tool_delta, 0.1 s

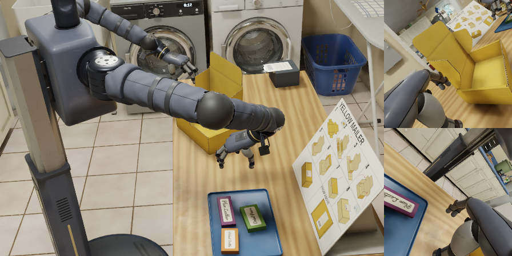R 79 976 1268, 0 98 21, -99 -3 15, 79, tips 15 0 125, 23 94 126, 6 94 125, -10 40 66, -22 39 59. L -86 940 1789, 32 93 -17, -83 36 42, 73, tips 15 -3 124, 24 -90 126, 6 -91 125, -10 -40 66, -21 -39 60. Base. Camera 1084, -4 55 84, 100 7 0

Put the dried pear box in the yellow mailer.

R545475493499502486501t500500500i500500500m500500500r500500500l500500500 L500500500500500500499t500500500i500499500m500500500r500500499l501500499
